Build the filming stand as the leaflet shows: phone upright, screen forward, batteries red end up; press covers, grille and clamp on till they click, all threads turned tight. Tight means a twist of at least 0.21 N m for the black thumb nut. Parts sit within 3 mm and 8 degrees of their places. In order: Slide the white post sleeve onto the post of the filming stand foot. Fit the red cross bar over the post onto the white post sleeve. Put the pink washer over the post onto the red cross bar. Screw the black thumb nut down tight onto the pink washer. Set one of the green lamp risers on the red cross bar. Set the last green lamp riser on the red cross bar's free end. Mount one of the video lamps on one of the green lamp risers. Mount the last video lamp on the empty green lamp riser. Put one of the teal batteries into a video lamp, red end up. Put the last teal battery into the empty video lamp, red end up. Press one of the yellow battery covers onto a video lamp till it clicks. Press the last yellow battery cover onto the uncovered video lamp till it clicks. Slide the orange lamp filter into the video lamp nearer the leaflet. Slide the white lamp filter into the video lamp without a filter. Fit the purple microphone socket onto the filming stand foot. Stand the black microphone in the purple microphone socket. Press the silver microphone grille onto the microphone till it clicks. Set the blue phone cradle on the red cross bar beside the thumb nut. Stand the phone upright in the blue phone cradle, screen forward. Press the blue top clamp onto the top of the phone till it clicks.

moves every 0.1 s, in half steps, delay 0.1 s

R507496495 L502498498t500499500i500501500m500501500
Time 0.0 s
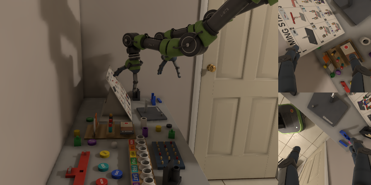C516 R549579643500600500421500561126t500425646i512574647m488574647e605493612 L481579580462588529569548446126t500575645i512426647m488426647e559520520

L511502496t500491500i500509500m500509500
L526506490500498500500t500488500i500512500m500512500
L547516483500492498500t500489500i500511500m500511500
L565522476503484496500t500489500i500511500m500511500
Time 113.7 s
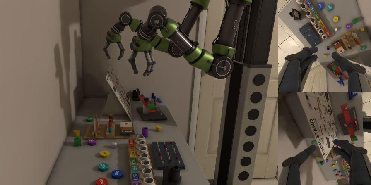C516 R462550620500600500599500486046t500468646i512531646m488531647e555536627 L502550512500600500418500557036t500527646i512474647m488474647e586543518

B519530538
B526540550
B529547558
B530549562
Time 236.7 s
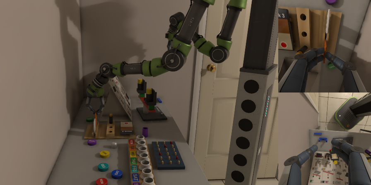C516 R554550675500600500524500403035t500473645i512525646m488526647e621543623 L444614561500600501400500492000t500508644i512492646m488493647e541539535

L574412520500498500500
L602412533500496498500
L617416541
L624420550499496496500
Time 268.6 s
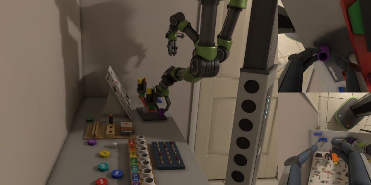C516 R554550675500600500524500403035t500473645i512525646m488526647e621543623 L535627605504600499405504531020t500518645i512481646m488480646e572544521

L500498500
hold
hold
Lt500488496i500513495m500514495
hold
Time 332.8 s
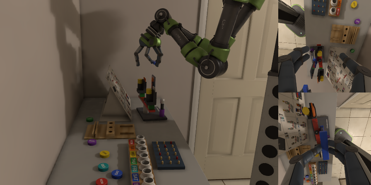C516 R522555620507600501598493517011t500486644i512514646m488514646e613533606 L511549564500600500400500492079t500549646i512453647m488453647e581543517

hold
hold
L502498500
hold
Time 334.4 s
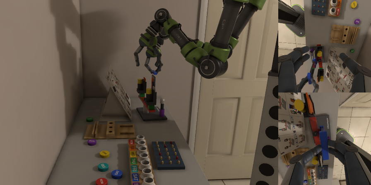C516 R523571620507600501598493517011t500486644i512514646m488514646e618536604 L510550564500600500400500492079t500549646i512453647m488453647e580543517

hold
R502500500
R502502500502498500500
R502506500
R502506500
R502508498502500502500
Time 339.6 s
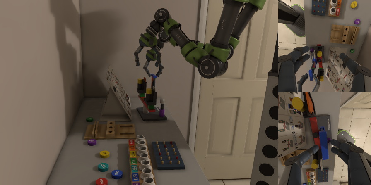C516 R522575620506600503598493518037t500473644i512527647m488527647e619536604 L510550564500600500400500492079t500549646i512453647m488453647e580543517

Rt500497501
hold
R502496498
R502486498
R504472499
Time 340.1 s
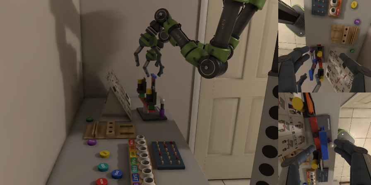C516 R522575620506600503598493518049t500466646i512533647m488533646e619536604 L510550564500600500400500492079t500549646i512453647m488453647e580543517

R514456498
R531448495
R560448490
R585456485
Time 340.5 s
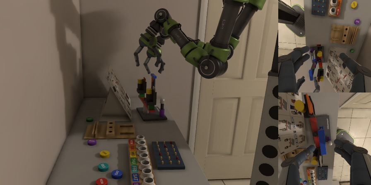C516 R524569620506600503598494518049t500466646i512533647m488533646e620536604 L510550564500600500400500492079t500549646i512453647m488453647e580543517

R602470482
R608484481
R600500482
R585508485
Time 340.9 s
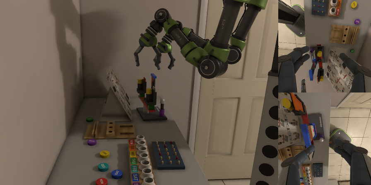C516 R540563617505600503598494518050t500466646i512533647m488533646e632541601 L510550564500600500400500492079t500549646i512453647m488453647e580543517

R565512488
R548512492
R529508495
hold
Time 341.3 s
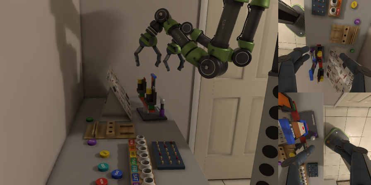C516 R553565615506600503598494518050t500466646i512533647m488533646e644543599 L510550564500600500400500492079t500549646i512453647m488453647e580543517

hold
hold
hold
hold
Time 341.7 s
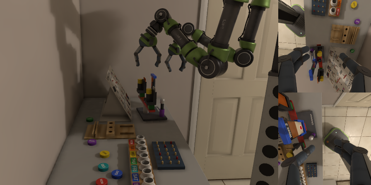C516 R554565614506600503598494518050t500466646i512533647m488533646e645544598 L510550564500600500400500492079t500549646i512453647m488453647e580543517

hold
hold
hold
hold
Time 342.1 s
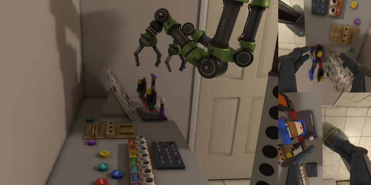C516 R554565614506600503598493518050t500466646i512533647m488533646e645544598 L510550564500600500400500492079t500549646i512453647m488453647e580543517

hold
hold
hold
hold
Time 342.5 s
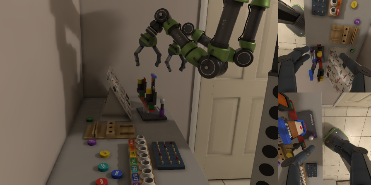C516 R554565614506600503598493518050t500466646i512533647m488533646e645544598 L510550564500600500400500492079t500549646i512453647m488453647e580543517

done
